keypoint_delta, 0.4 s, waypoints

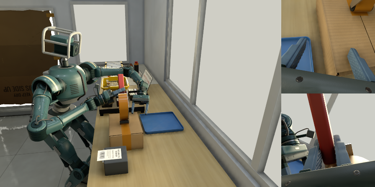R -109 404 1090, 89 -28 36, 12 -61 -78, 22. L -13 571 1124, -13 61 -78, -99 0 16, 78. Base. Camera 690, 0 36 93, 100 1 0

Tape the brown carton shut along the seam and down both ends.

R494511548502493487497517523 L499512499502505504502503504 B500500500
